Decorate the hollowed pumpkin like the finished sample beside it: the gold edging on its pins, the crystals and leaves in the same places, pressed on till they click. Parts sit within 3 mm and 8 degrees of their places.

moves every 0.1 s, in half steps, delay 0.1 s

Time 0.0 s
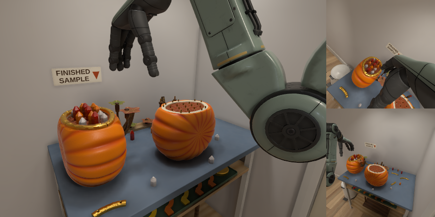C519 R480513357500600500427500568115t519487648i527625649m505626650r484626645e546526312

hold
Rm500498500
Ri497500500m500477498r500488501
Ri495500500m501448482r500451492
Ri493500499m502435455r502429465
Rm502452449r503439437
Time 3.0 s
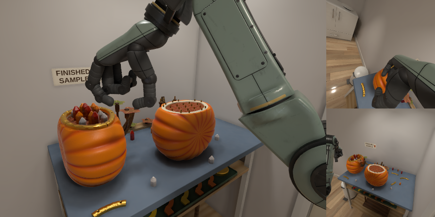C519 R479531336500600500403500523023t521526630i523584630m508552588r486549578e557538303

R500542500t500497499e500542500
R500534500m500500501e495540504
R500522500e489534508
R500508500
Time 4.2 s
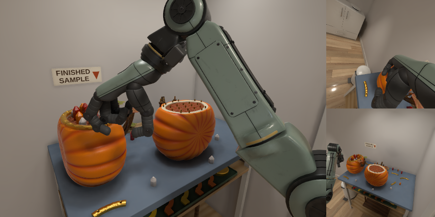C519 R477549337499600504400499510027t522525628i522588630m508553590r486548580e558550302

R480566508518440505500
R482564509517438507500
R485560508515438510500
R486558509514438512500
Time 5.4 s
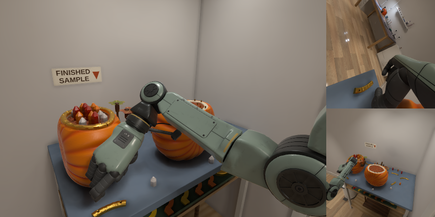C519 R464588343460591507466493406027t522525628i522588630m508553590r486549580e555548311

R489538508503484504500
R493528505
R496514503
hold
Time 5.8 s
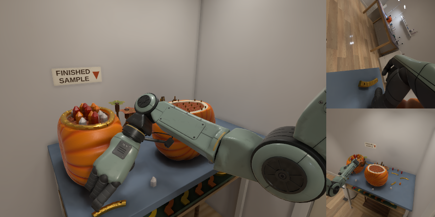C519 R462595345457590503476493403027t522525628i522588630m508553590r486549580e552546315

hold
hold
hold
R500518500500502500500
R501534498500504500500
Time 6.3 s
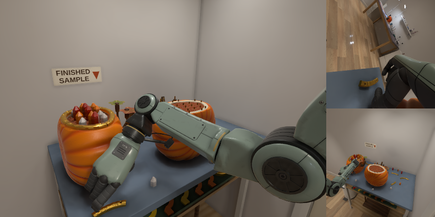C519 R462596345457590504476493403027t522525628i522588630m508553590r486549580e552546315

R501536498
R500530500
R500522500
R500516500
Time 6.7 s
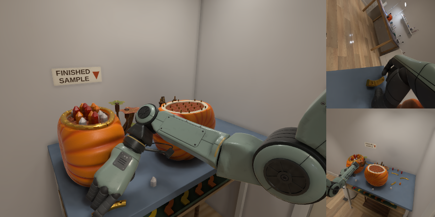C519 R462603344458590505474493404027t522525628i522588630m508553590r486549580e552546314

R500508500
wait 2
R500502500t501501500i500499500
Rt500505500i500496500
R500502500
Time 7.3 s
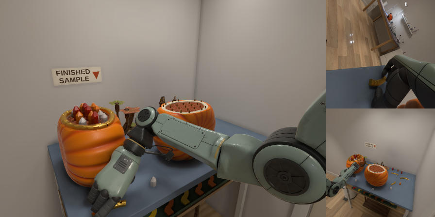C519 R462605345458590505474493404026t522525628i522588630m508553590r486549580e552546314

Ri500496501
Rt501503501i501496501
Ri501495500
Ri501495500
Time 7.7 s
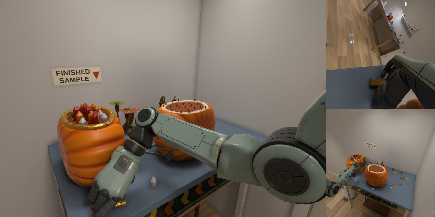C519 R462605345458590505474493404019t521529628i523583631m508553590r486549580e552546314

Rt501503500i501495500
Ri500495500
Rt501503500i500495500
Rt500503500i500495500
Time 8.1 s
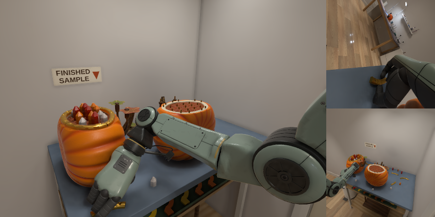C519 R462605345458590505474493404013t522532628i524577631m508553590r486549580e552546314

Rt501504500i501495500
Ri501495500
Rt501504500i501495500
R500502500t500504500i500495500
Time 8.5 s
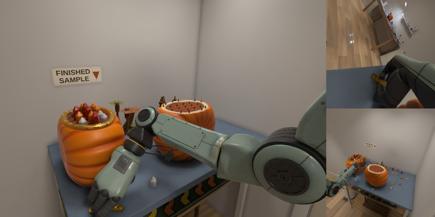C519 R462605344458590505474493404008t522536628i524572631m508553589r486549580e552546314

Rt500499500i500499500
Rt500501499i500497498m500500499r500500498
Rt501504498i501495497m500500496r500500496
Rt501507497i501494496
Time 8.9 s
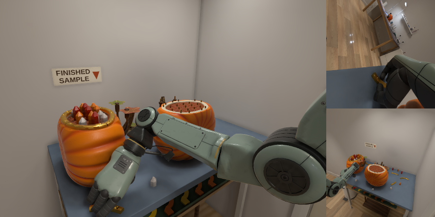C519 R462605344458590505474493404006t522537628i524570631m508553589r486549580e552546314

Rt501506498i501494497m500500496r500500496
Rt500507498i501493497m500500496r500500497
R500496500t500506498m500500496r500500497
R500470500t500505499i501494498m500500496r500501497
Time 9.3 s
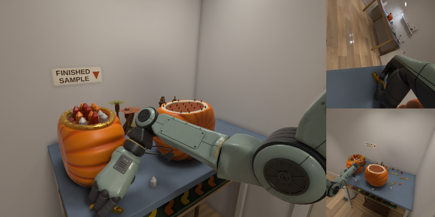C519 R462605344458590505474493404003t523539628i524569630m508553583r486549574e552546314

R500442500500504500500t500502499i501496498m500500496r500501497
R502422496500516500500t500501500r500501497
R505414494500530500500t500502500m500501497r500501497
R506412492500536500500t500504499i501495498m500501497
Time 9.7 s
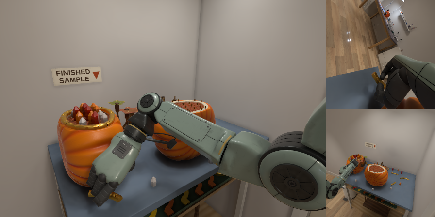C519 R462592344458590509466493406004t522538628i525569631m508553579r486550571e554547312

R505410491500542500500t500505498i501494497r500501498
R504406493500546500500t500506498i501493497r500501498
R507402495500552500500t500507497i501493496
R512398495500558500500m500500499r500501499
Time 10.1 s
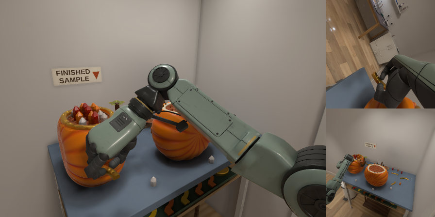C519 R464571343464591522437494422004t522538628i525569631m508554576r486551568e560550306

R518398505500562500500t501508498i502492496
R526406516500564500500
R537422533503564499500
R547440547503562499500
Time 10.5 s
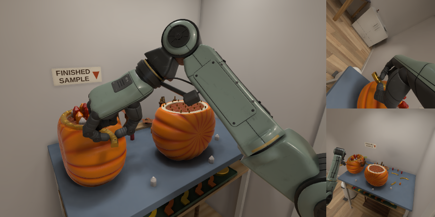C519 R469550346478591536409494460003t523539628i525569631m508554576r486552567e562551302

R554458557500562500500
R559476565500564500500
R561488570501564498500
R561498573501564498500
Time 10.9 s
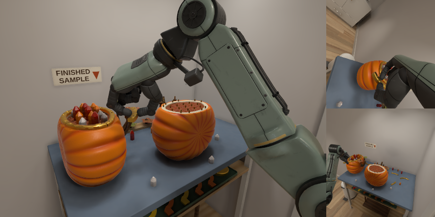C519 R482542359497591542400493506003t523539628i525569631m508554576r486552567e562551301

R562502575501562498500
R563504578502562496500
R567504580502564496500
R570504582501564498500
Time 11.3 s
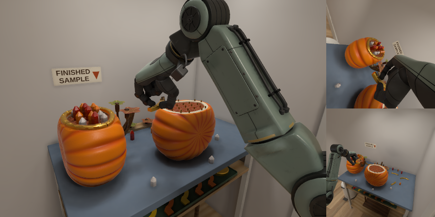C519 R497542376517591538415494552003t523539628i525569631m508554576r486552567e562551303

R574506584501560498500
R576510583499556497500
R573512576499550497500
R567514566501540498500
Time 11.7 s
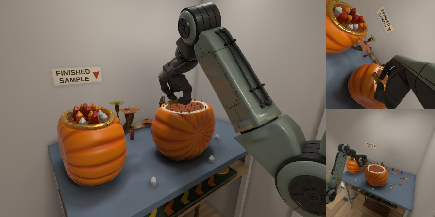C519 R514543393531591526445495584003t523539628i525569631m508554576r486552567e559550309

R558516553501528498500
R551514540501518498500
R539512529502508496500
R529510522t501506498
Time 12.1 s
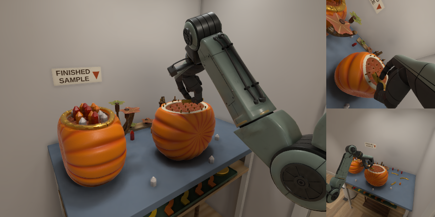C519 R525545402535591520462495592003t523539628i525569631m508554576r486552567e560549313

R517508511i500492496
R507504504500500500500t500503499i500494497
Rt500502499i500495497m500500501r500500501
Rm500500502r500499502
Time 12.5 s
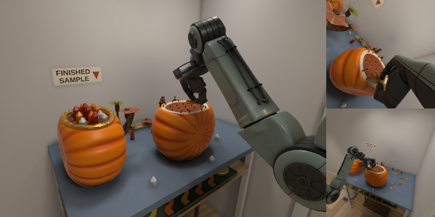C519 R529547405537591520463495593004t523539629i524569631m508554576r486552567e562549313

Rt500503499
Rm500500502
hold
hold
R498506499496494500500
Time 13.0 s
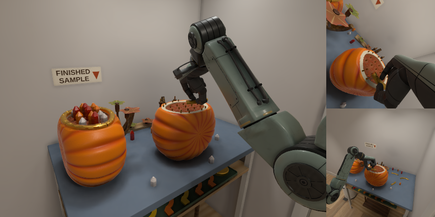C519 R529547405537591520463495593004t523538629i524569631m508554578r486551569e562549313

R496512500493488501500
R497516501495490502500
R500516500497492501500
R501514498497494501500
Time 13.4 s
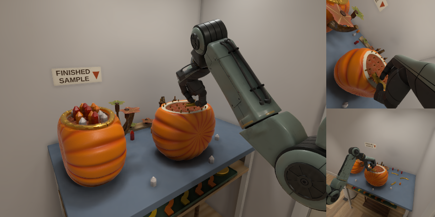C519 R529550405535592519457498590004t523538629i524569631m508554578r486551569e563549313

R500510500
R500506500
hold
hold
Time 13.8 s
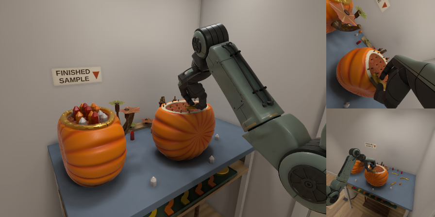C519 R529552405534592519455499589004t523538629i524569631m508554578r486551569e564550312

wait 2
R499500502
R499502502
R500506500
R501510498
